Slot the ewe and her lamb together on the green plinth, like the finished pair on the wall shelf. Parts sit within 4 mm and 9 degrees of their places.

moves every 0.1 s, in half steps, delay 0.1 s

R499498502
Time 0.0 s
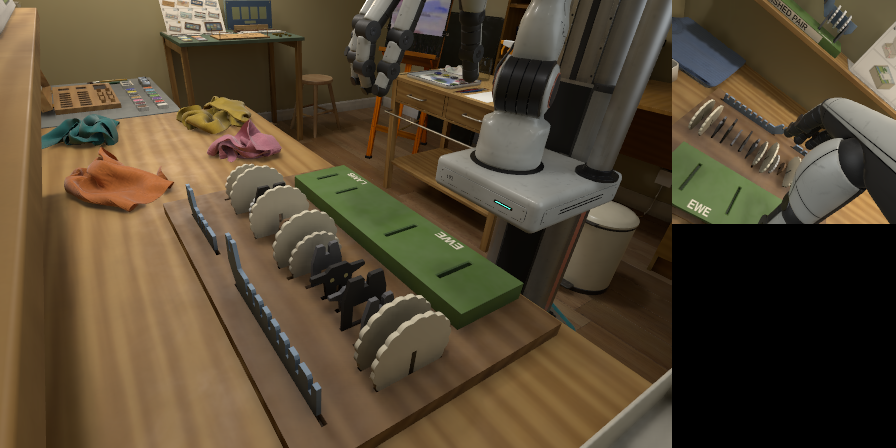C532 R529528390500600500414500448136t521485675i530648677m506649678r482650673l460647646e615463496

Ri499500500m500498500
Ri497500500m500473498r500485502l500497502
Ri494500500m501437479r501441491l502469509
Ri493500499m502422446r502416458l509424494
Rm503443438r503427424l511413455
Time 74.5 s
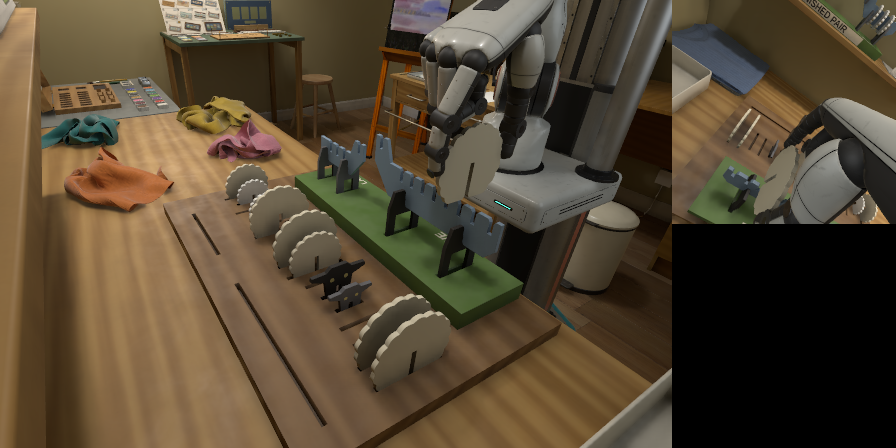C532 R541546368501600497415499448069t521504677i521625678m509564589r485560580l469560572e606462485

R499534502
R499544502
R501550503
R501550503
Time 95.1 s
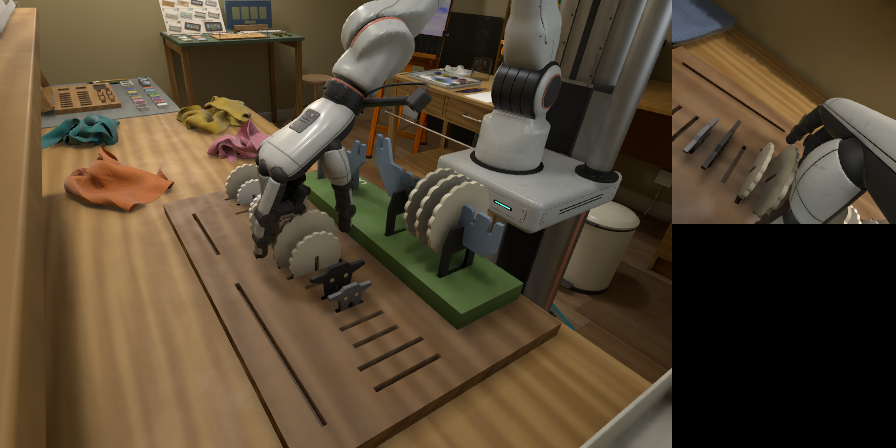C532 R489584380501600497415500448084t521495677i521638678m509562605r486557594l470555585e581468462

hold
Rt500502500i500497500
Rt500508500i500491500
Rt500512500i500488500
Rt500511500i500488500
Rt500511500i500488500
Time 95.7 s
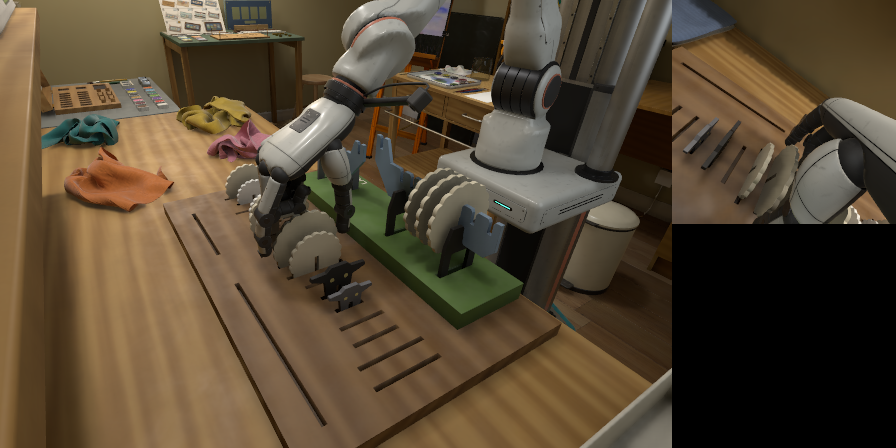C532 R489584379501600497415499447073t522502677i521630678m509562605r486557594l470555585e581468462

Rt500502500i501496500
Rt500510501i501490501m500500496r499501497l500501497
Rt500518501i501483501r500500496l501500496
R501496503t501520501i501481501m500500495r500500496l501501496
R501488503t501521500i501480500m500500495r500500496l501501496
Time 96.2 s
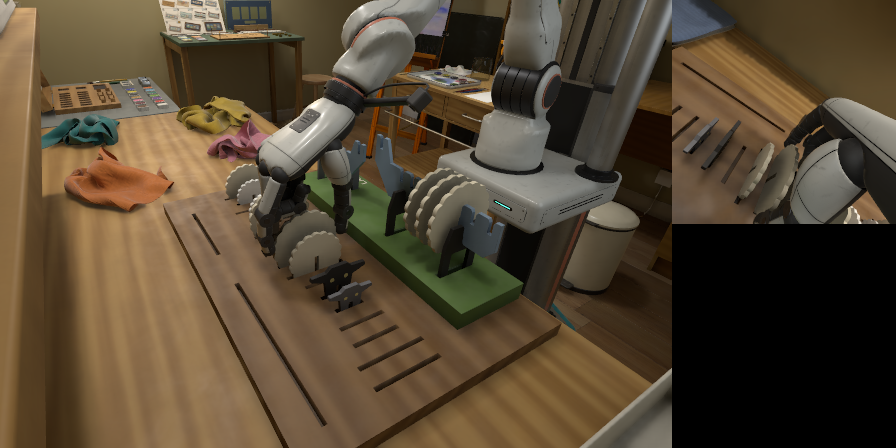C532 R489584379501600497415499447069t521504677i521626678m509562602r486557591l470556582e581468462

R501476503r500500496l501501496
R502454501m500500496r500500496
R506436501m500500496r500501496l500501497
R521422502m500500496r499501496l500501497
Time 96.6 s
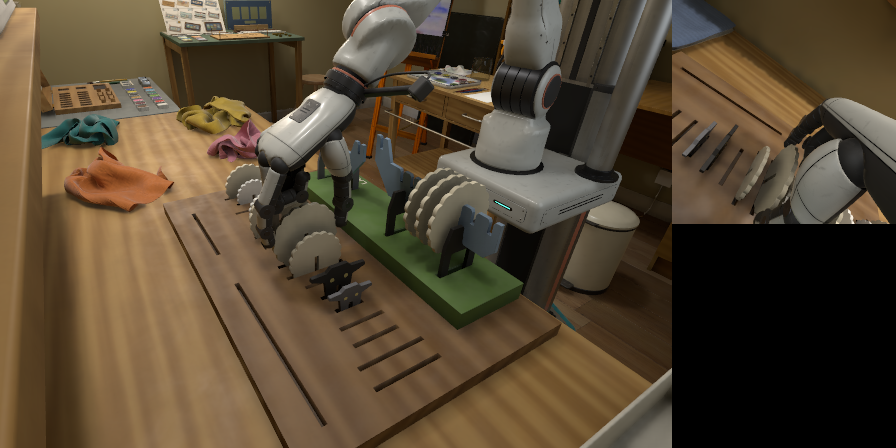C532 R489579380501600497415499448068t522505677i521626678m509562597r486557586l470557578e583467463

R539418507m500500496r499501496l500501497
R553420507m500500496r499501496l500501497
R559428508
R563432508m500501497r500502498l500501498
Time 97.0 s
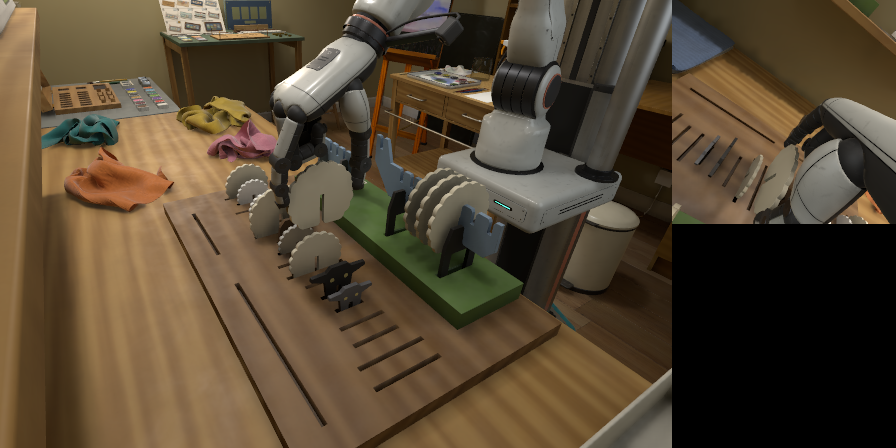C532 R496562380500600497415499448068t522505677i521626678m509562592r486558582l470558574e592464471

R570434508
R574438509
R577446508m500501499r499502499
R581454508
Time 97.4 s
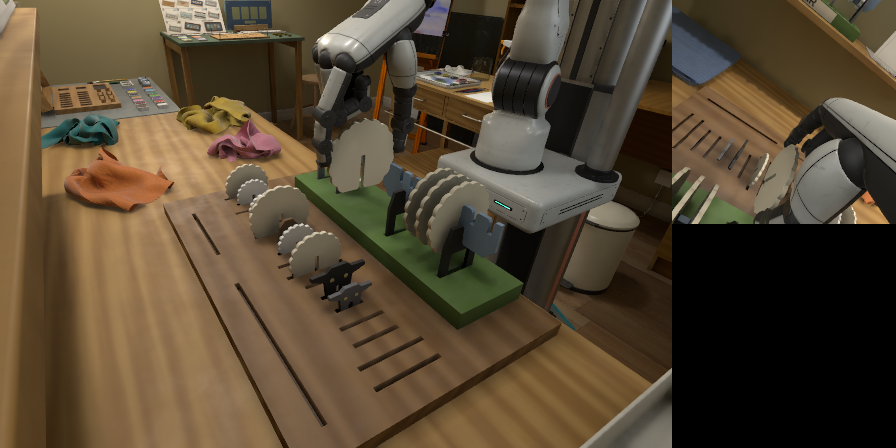C532 R510548382500600496415498448068t522505677i521626678m509563589r486559580l469559572e603462481

R581466508
R571490509
R557512507
R534526504
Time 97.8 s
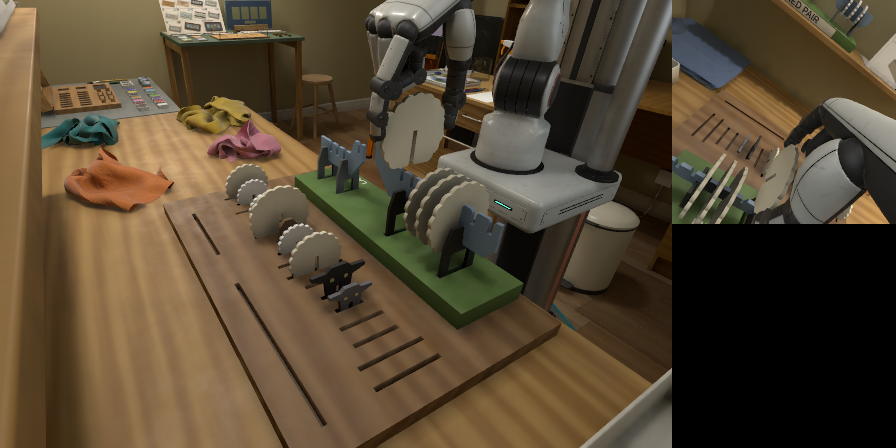C532 R527541383500600496415498448069t522505677i521626678m509564589r485561579l469559572e611462491

R514524503
R504514502
hold
R499500502
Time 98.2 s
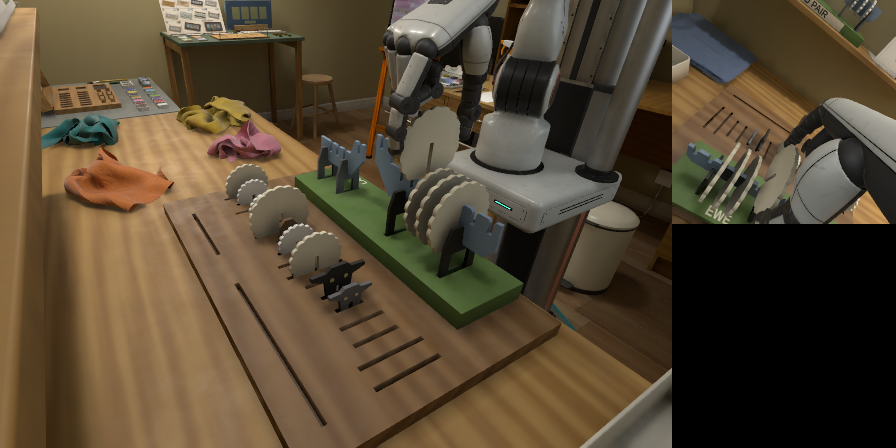C532 R532545383501600497415499448069t522505677i521626678m509564589r485561579l469559572e612462493

hold
R499500502
R500504500
R502512501
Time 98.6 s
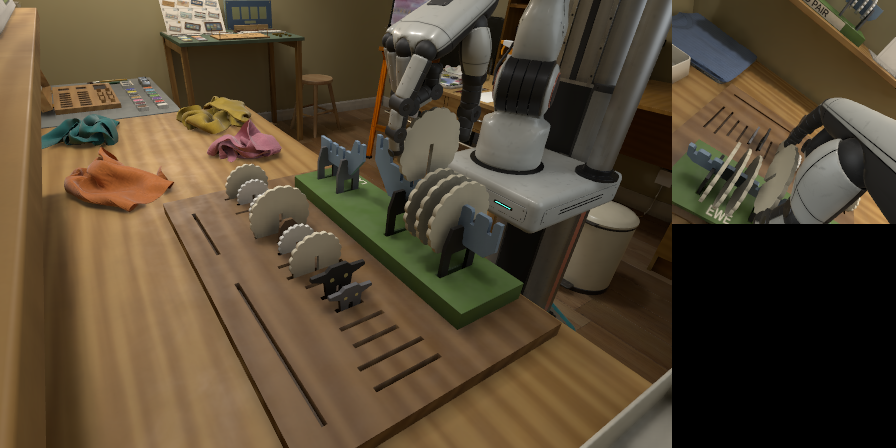C532 R532546383501600497415499448069t522505677i521626678m509564589r485561579l469559572e612462493

R501524503
R501534503
R501544503
R501550503
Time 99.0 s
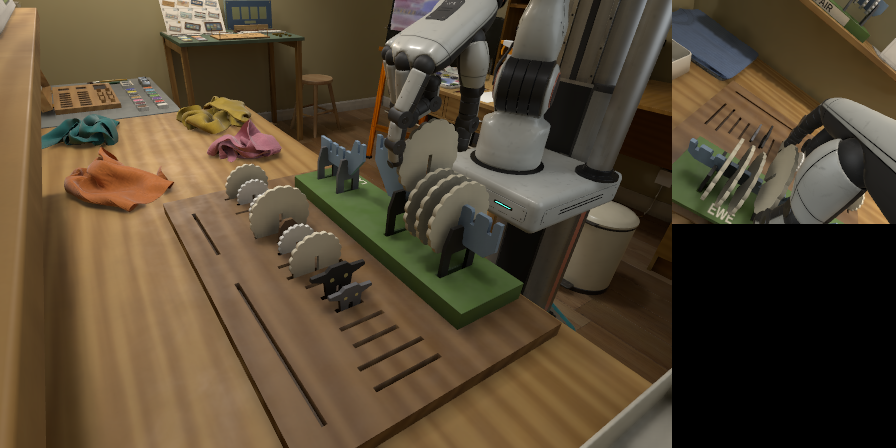C532 R532551383501600497415500447069t522505677i521626678m509564589r485561579l469559572e611462492

R499550502
R499548502
R501538503
R501528503
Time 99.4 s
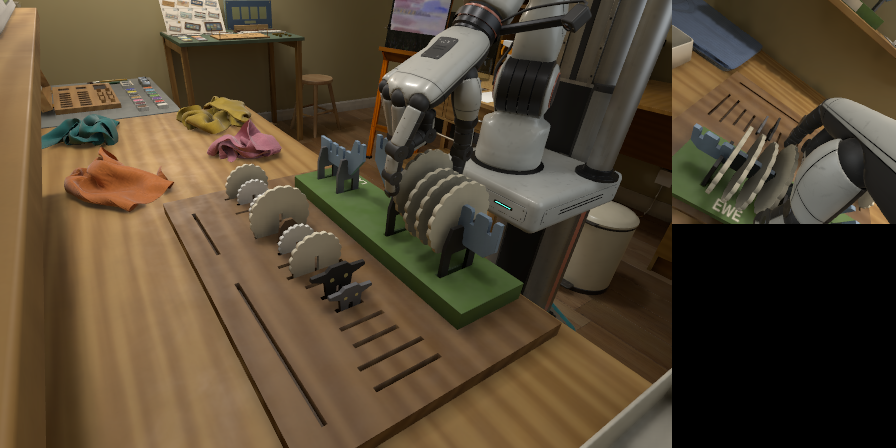C532 R532562383501600497415500447069t522505677i521626678m509564589r485561579l469559572e609462489

R499514502
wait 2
Rt501515500i501485500
Rt500505500i500495500
Rt500499500i500501500
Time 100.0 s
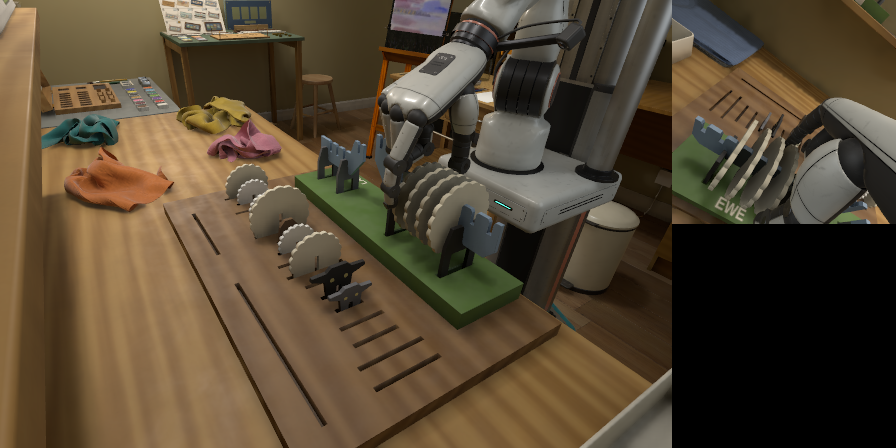C532 R532565383501600497415499448069t522505677i521626678m509564589r485561579l469559572e608462487

Rt500499500i500502500
Rt500499500i500502500
Rt500498500i500502500
Rt500495500i500507500m500499503r500499502l500499502
Rt500491500i500509500m500499508
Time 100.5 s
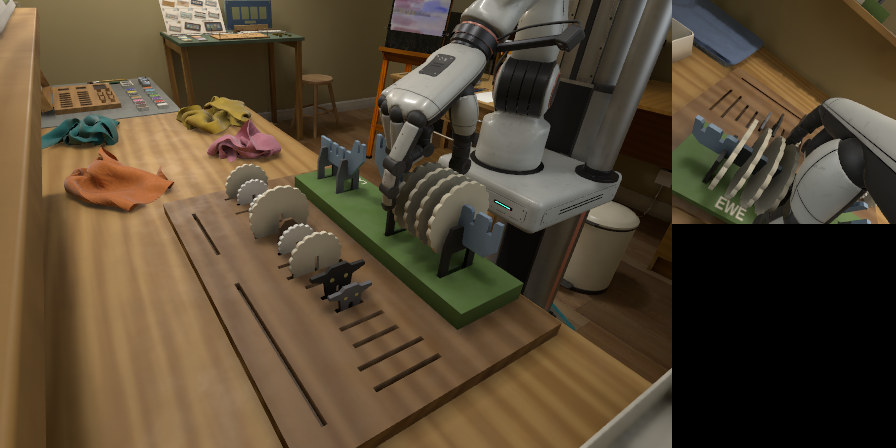C532 R532566383501600497415499448074t522502677i521629678m509564589r485561579l469559572e608462487

Rt500494500m500499508r500497509l501497507
Rm500500509r500498506l501498505
R502496501m500500508l501498508
R502488501m500499507r500500503
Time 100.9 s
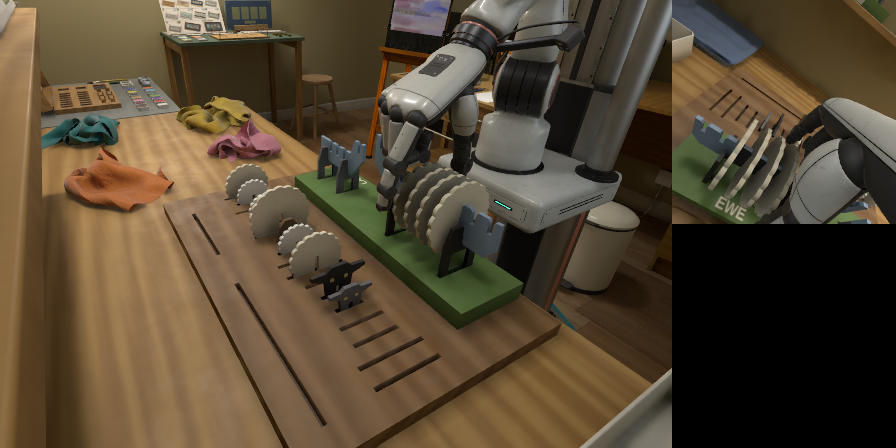C532 R532566383501600497415499448085t521494677i521638678m509563599r486558587l469556578e608462487

R499474502m500499505l501499505
R495452502r500500503l501500503
R487436504r500500503
R462434512r500500503
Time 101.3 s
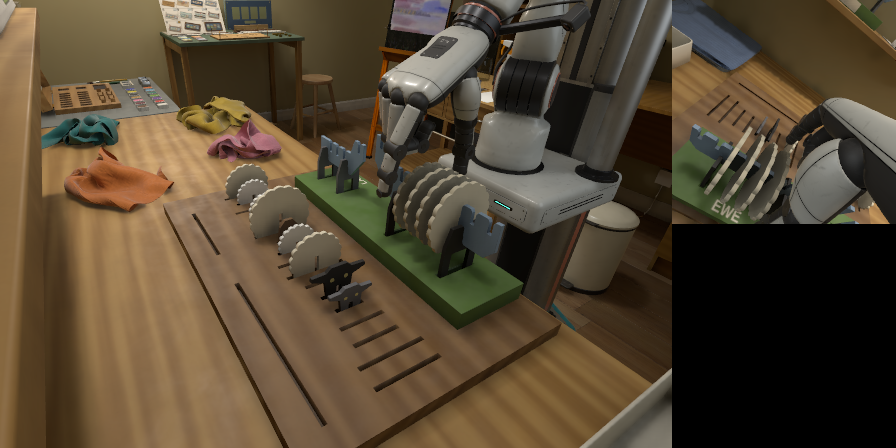C532 R531558383501600497415499448084t521495677i521638678m509562605r486558590l469555584e609462489

R435442521r500500503
R418458525
R409472528
R404484530
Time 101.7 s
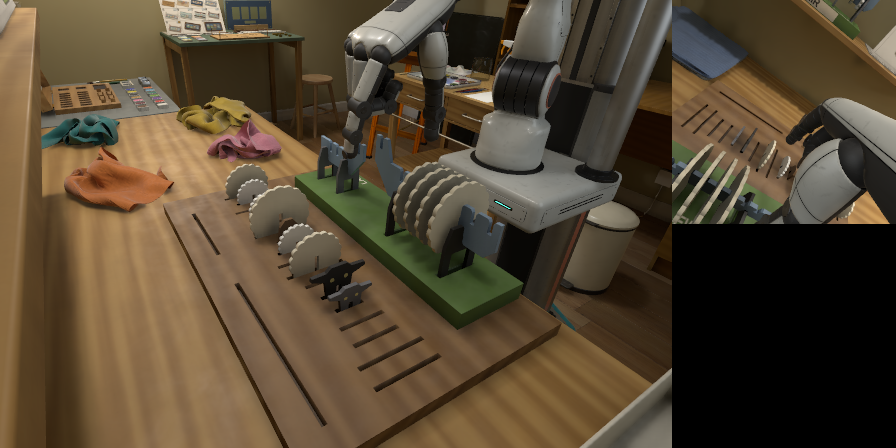C532 R517547388502600497415500447084t521494677i521638678m509562605r486558593l470556585e609462488

R404492530
R404506530
R409518528
R415536526
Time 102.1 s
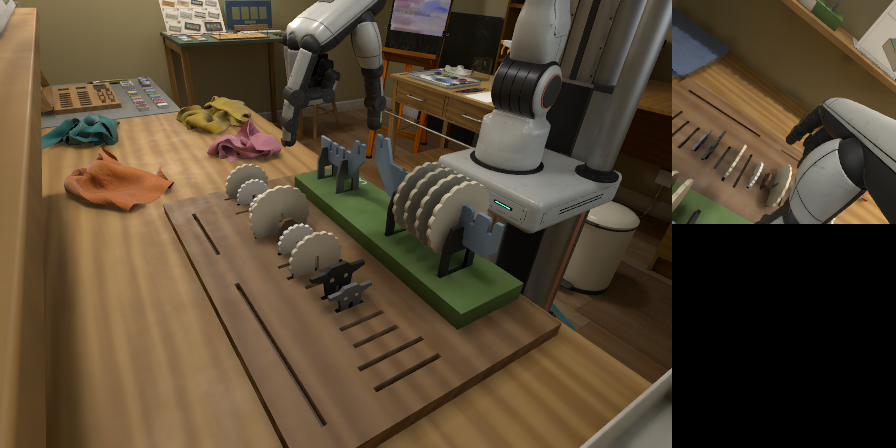C532 R496547394502600497415501447084t521494677i521638678m509562605r486558594l470556585e602462480

R422554525
R438572520
R453584517
R470594511
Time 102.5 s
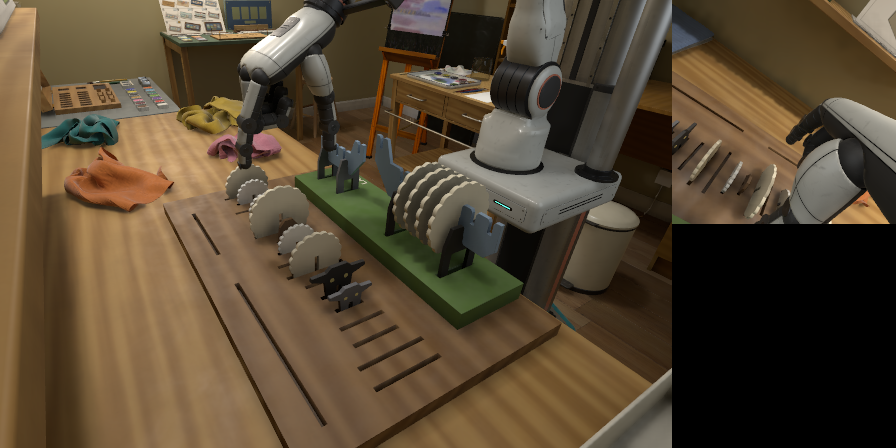C532 R480560398502600497415501447084t521495677i521638678m509562605r486558594l470556585e590464474

R483596507
R494582504
R501566503
R504544502
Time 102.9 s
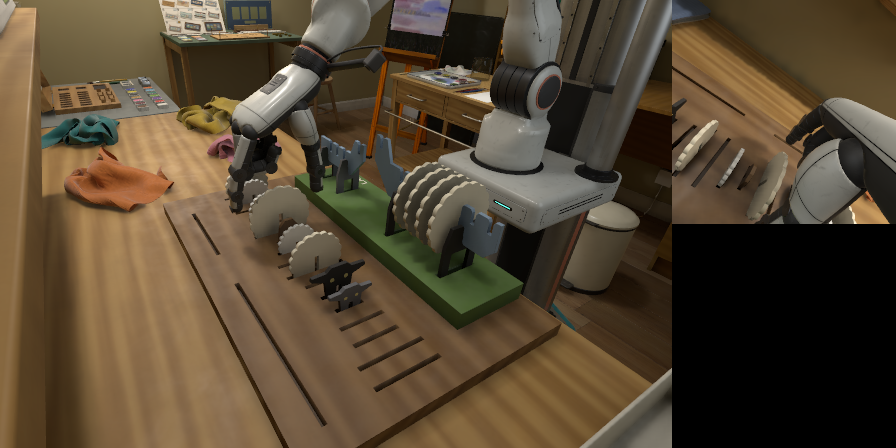C532 R476578400502600497415500447084t521495677i521638678m509562605r486558594l470556585e581466469

R504528500
R502512501
R502502501
hold
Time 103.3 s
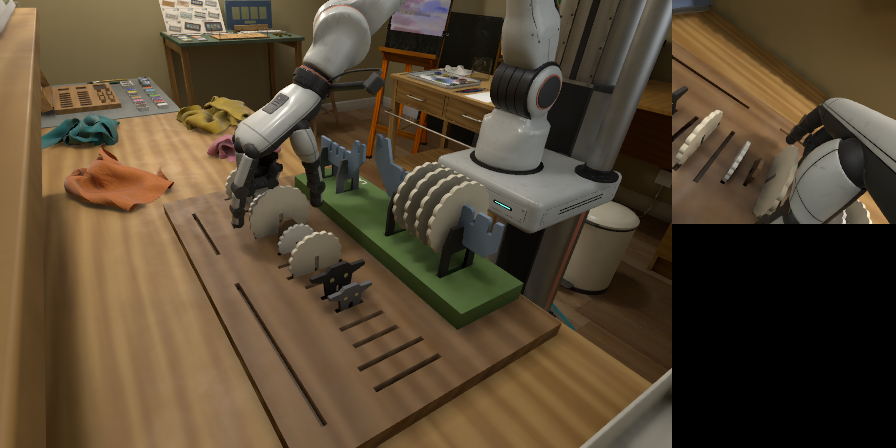C532 R476584399501600497415500447084t521495677i521638678m509562605r486558594l470556585e578468468

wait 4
R504498502
hold
R502498501
hold
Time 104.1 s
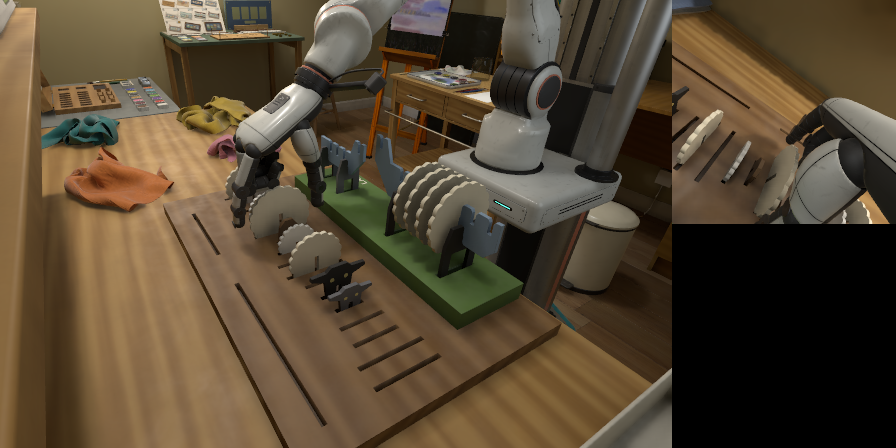C532 R477584399501600497415499447084t521495677i521638678m509562605r486558594l470556585e579467468

hold
Rt500505500i500494500
Rt500511500i500489500
Rt500512500i500488500
Rt500511500i500488500
Rt500499500i500499500
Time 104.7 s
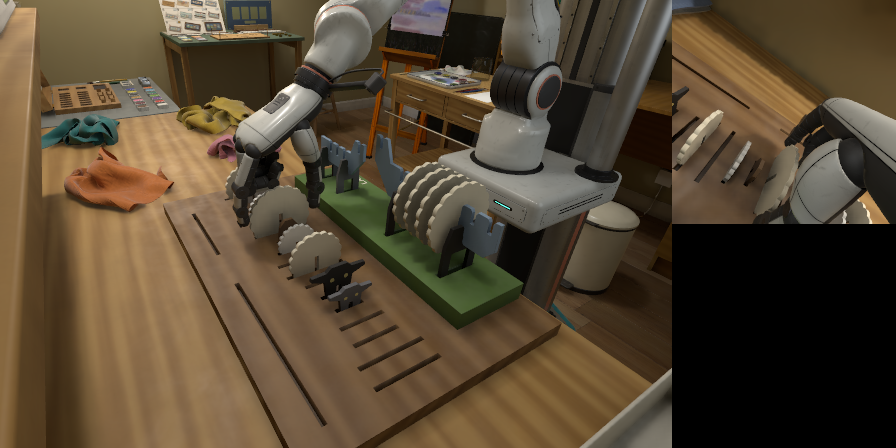C532 R477584399501600497415500447070t522504677i521628678m509562605r486558594l470556585e579467468

Rt500506501i501493501m500500498r500500499l501500499
Rt500514501i501486501m500499495r500500496l501500496
Rt500521500i501481500
R502494501m500500495r500500496l501501496
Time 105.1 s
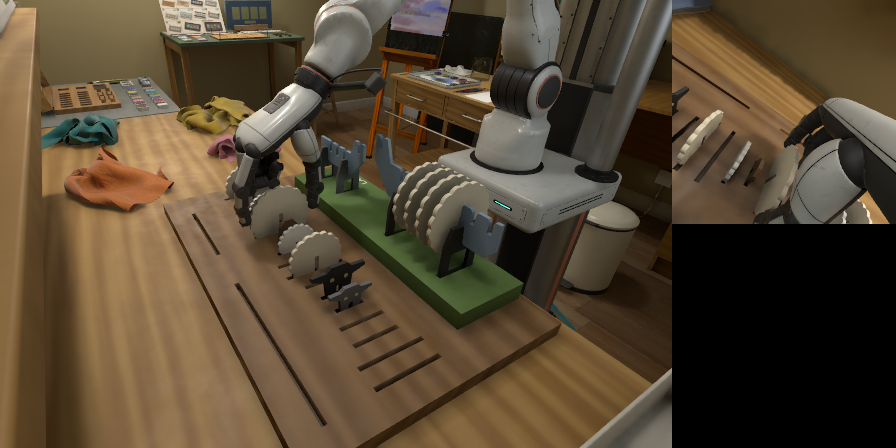C532 R477584399501600497415499447069t522504677i522626678m509562603r486558592l470556583e579467468

R502484501t501520500i501481500m500500495r500500496l501501496
R502464501r500501496
R502444501m500500496r500501496l500501497
R512426499m500500496r500501496l500501497
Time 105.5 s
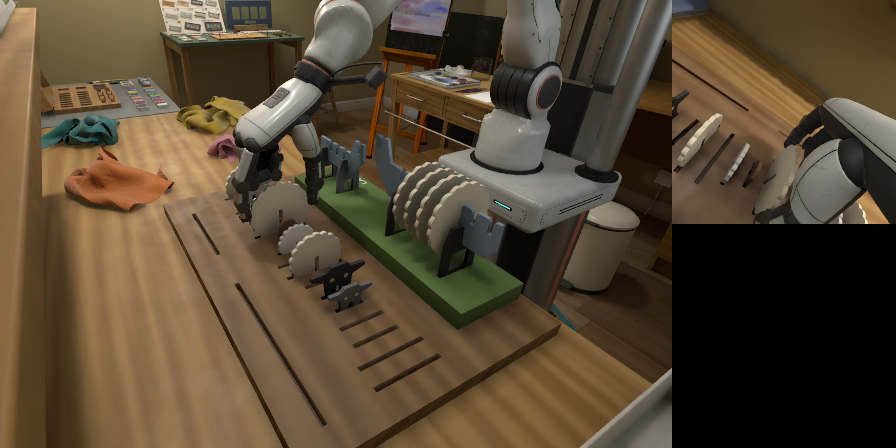C532 R477579399501600497415499448067t521505677i521626678m509561596r486558586l470557578e582466469

R527416496
R544416493m500501496r500501496l500501497
R555422490
R564428488
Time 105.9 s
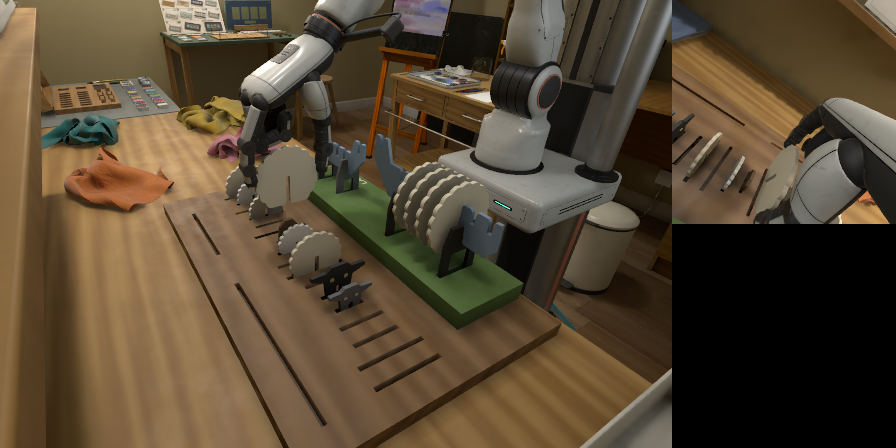C532 R482564398501600497415499448067t521505677i521626678m509562592r486558583l470558575e589464473

R572434487m500502498r499502498l500501498
R577438485
R580444484
R580450484
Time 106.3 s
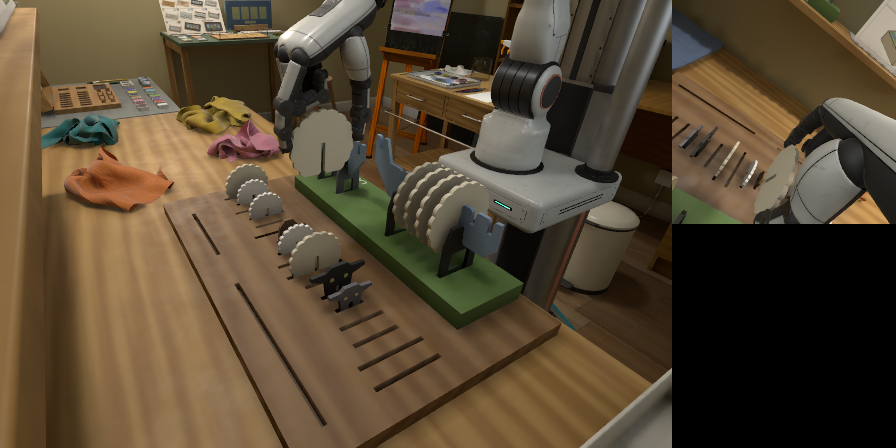C532 R497549395500600497415498448068t521505677i521626678m509564589r486560580l469559572e602462481

R582454484
R588464482
R592478482
R582500484
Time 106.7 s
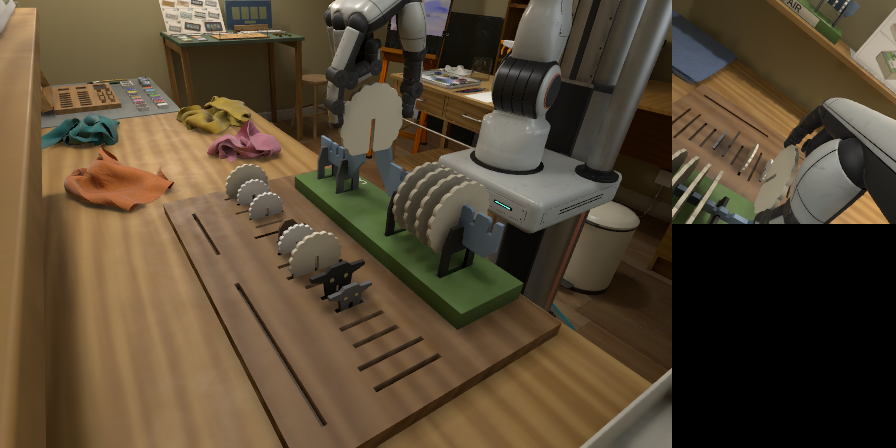C532 R514539391500600497415498448069t521505677i521626678m509564589r485560580l469559572e611462489

R562524489
R539536493
R517534497
R504522500
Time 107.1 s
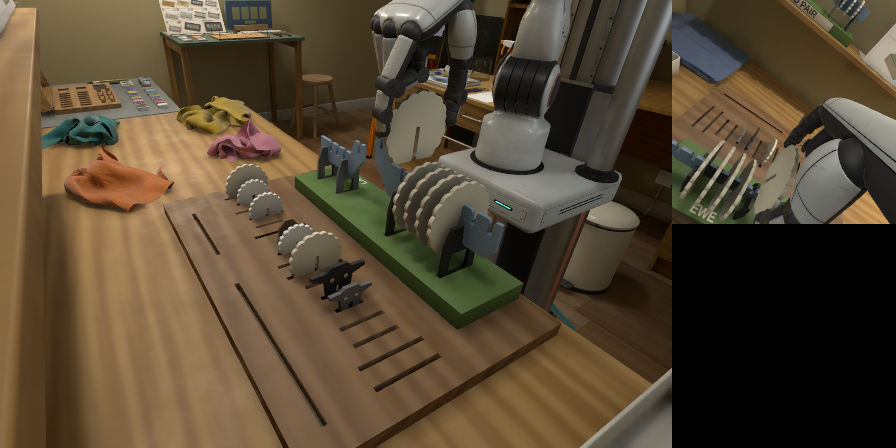C532 R528542388500600497415499448069t521505677i521626678m509564589r485560580l469559572e614463495

hold
hold
hold
R502504501
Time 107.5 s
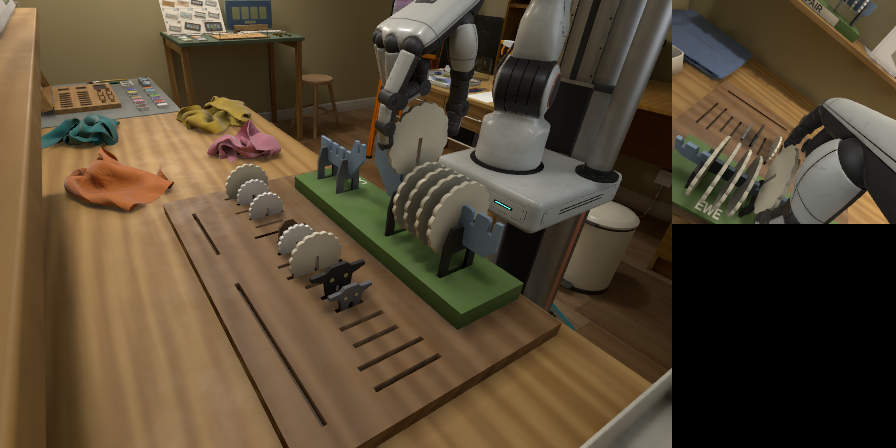C532 R529545388501600497415499448069t521505677i521626678m509564589r485560580l469559572e614463494

R502512501
R502526501
R499534502
R499544502
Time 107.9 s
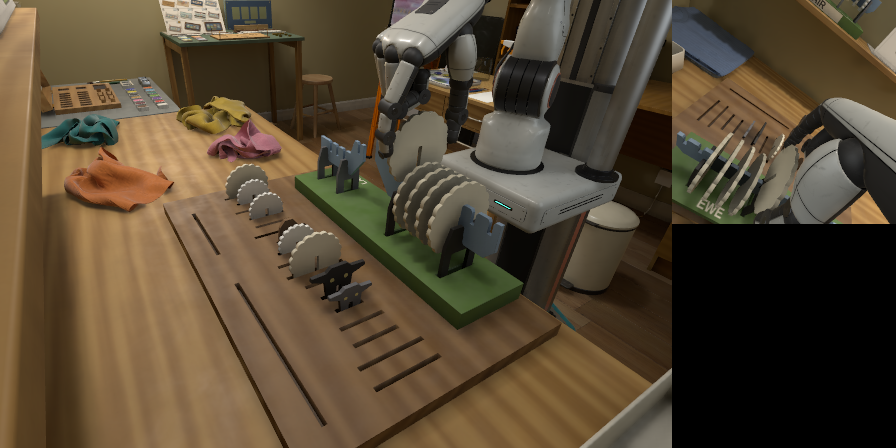C532 R529549388501600497415500448069t521505677i521626678m509564589r485560580l469559572e613463494

R499550502
R501552503
R501546503
R501538503
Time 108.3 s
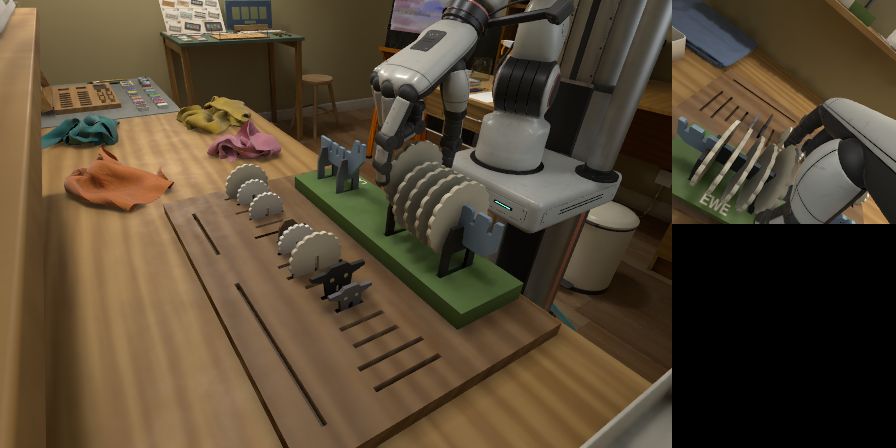C532 R529562388501600497415500447069t521505677i521626678m509564589r485560580l469559572e611462491

R500526500
R500514500
hold
R501500503
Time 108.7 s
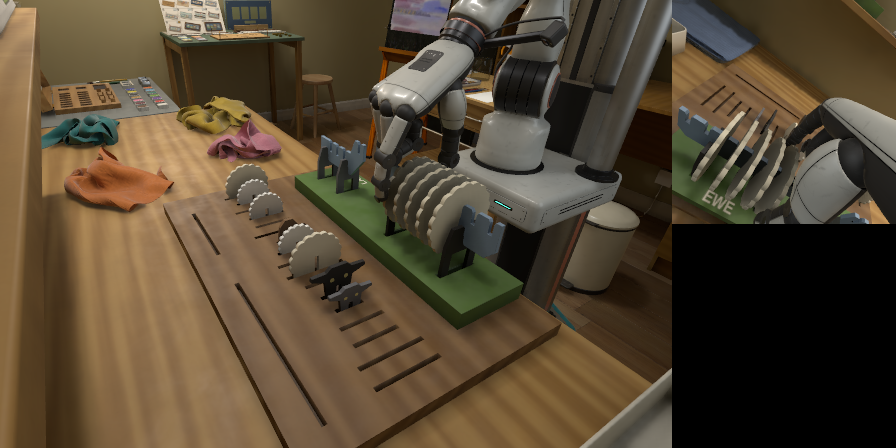C532 R529565388501600497415499447069t521505677i521626678m509564589r485560580l469559572e610462489

Rt502519500
Rt502514500i501486500
Rt500505500i500495500
Rt499500500i500501500
Rt499499500i500501500
Rt500498500i500502500
Rt500498500i500502500
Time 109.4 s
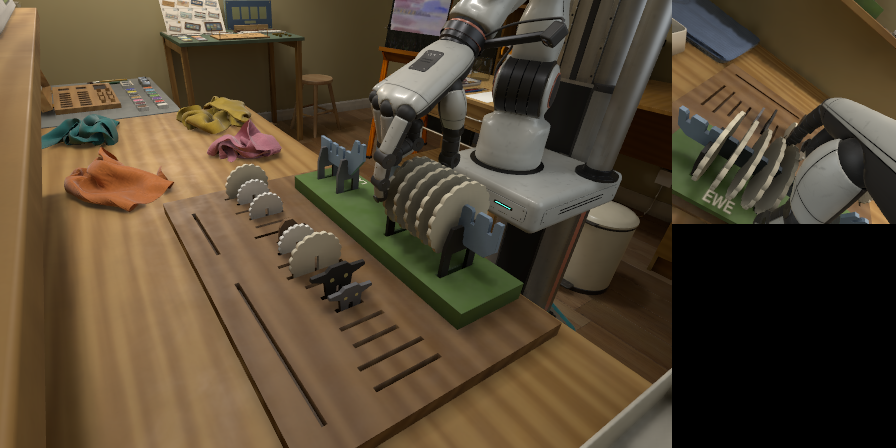C532 R529565388501600497415499447071t521504677i521628678m509564589r485560580l469559572e610462489

R499500502t500494500i500506500m500499502r500499502l500499502
Rt500492500i500508500m500499508r501496505
Rt500494500m500499508r500498508l501497507
Rt500498500m500500509r500499506l501499504
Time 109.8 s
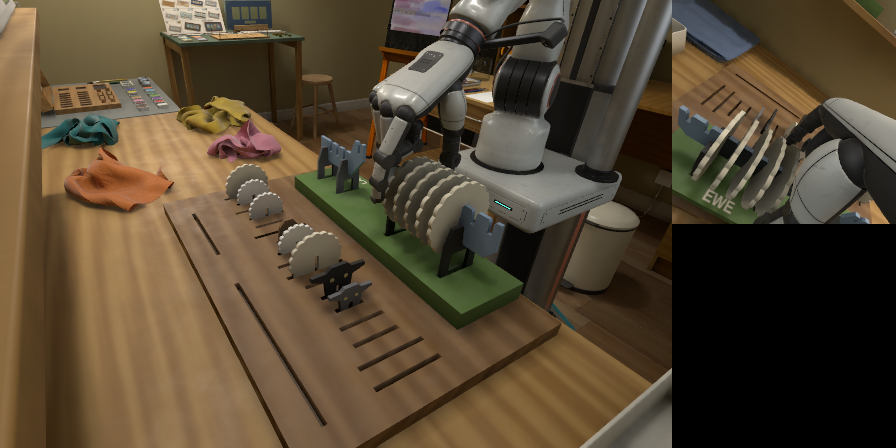C532 R529566388501600497415499447080t521498677i521634678m509563592r486559582l468559574e610462489

R500496500m500499508r500500504l501498508
R500486500m500499507r500500503l501499506
R499474502r500500503
R495454506m500500502r500500503
